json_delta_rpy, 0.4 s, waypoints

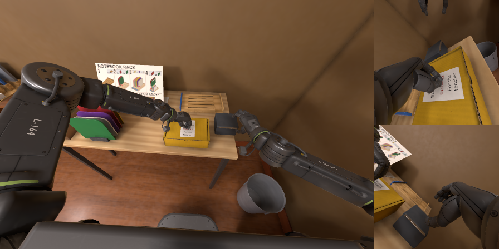R 496 -194 193, 59 14 -79, 77 19 61, 50, tips 12 8 104, 18 70 105, 3 71 105, -10 71 102, -24 72 92. L 542 25 95, 7 -16 -98, -39 90 -18, 0, tips 12 -39 102, 18 -46 106, 3 -41 105, -10 -42 102, -23 -44 92. Base. Head 3 50. Camera 132 2 607, 64 3 -77, 5 -100 0

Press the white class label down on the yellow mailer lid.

{"right": {"position": {"x": 1.2, "y": -20.7, "z": 10.1}, "rotation": {"roll": -0.3, "pitch": 2.2, "yaw": 0.8}, "thumb": {"thumb_x": 0.1, "thumb_y": 0.0, "thumb_z": 0.0}, "index": {"index_x": 0.0, "index_y": 0.1, "index_z": 0.0}, "ring": {"ring_x": 0.0, "ring_y": 0.1, "ring_z": 0.0}, "little": {"little_x": 0.1, "little_y": 0.0, "little_z": 0.0}}, "left": {"position": {"x": -34.6, "y": -1.3, "z": -9.7}, "rotation": {"roll": 0.0, "pitch": 0.1, "yaw": 0.0}, "thumb": {"thumb_x": -0.1, "thumb_y": -0.7, "thumb_z": -0.6}, "index": {"index_x": -0.4, "index_y": 1.6, "index_z": -0.7}, "middle": {"middle_x": -0.1, "middle_y": -0.4, "middle_z": 0.1}, "ring": {"ring_x": 0.0, "ring_y": 0.1, "ring_z": 0.0}, "little": {"little_x": 0.0, "little_y": -0.8, "little_z": 0.0}}, "base": {"forward": 0.1, "left": 0.0, "turn_left": 0.0}}
